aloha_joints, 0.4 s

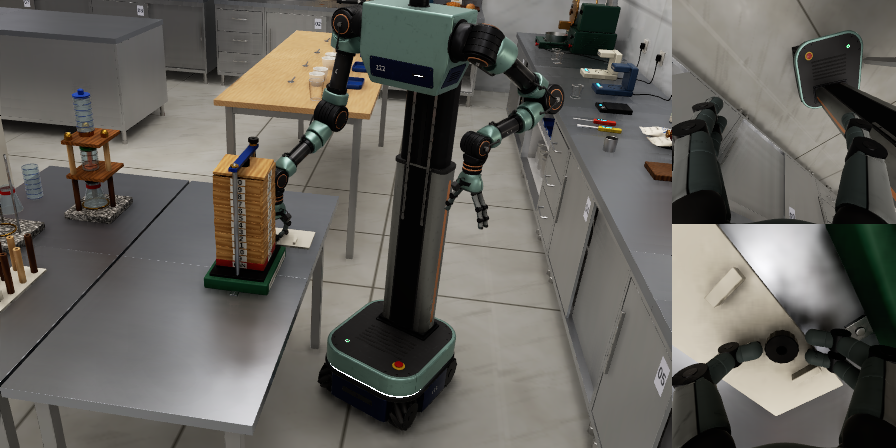R joints 0 7 65 8 -65 4, 375 -299 10, 0 0 -100, 99 -13 0, 42, tips 0 -30 130, 12 29 131, -12 29 130. L joints -59 23 137 12 -77 92, 124 281 207, 0 0 -100, -27 -96 0, 126, tips 0 75 145, 12 -74 147, -12 -74 147. Torso joints 891. Base. Camera 1858 1012 1085, -73 -52 -45, -60 80 4
[-1.022, 0.409, 2.398, 0.212, -1.344, 1.600, 1.00, 0.000, 0.075, 0.145, 0.012, -0.074, 0.147, -0.012, -0.074, 0.147, -0.001, 0.128, 1.140, 0.139, -1.142, 0.072, 0.33, 0.000, -0.030, 0.130, 0.012, 0.029, 0.131, -0.012, 0.029, 0.130, 0.891, 0.000, 0.000, 0.000]

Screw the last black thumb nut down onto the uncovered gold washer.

[-1.022, 0.408, 2.398, 0.212, -1.344, 1.600, 1.00, 0.000, 0.075, 0.145, 0.012, -0.074, 0.147, -0.012, -0.074, 0.147, 0.000, 0.129, 1.137, 0.141, -1.139, 0.071, 0.24, 0.000, -0.025, 0.130, 0.012, 0.022, 0.131, -0.012, 0.023, 0.130, 0.891, 0.000, 0.000, 0.000]
